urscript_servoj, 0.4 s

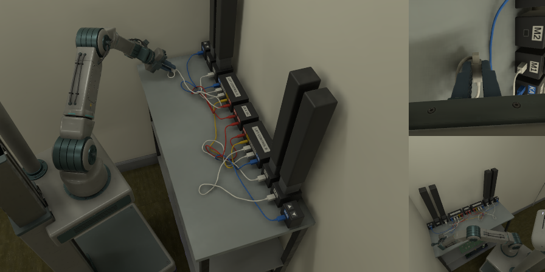R joints -48 56 -6 80 -66 42 30, 649 362 38, 70 -26 -67, 61 -28 74, 13. Torso joints 545. Base. Camera -1 -788 1168, 37 50 -78, 81 -59 0
servoj([-0.8361, 0.9817, -0.1065, 1.4038, -1.1515, 0.7380, 0.5177])
rq_move(226)
set_torso([0.545])
set_base([0.000, 0.000, 0.0000])

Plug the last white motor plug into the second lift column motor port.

servoj([-0.8384, 1.0161, -0.1196, 1.3899, -1.1758, 0.7049, 0.5455])
rq_move(254)
set_base([0.000, 0.000, 0.0005])
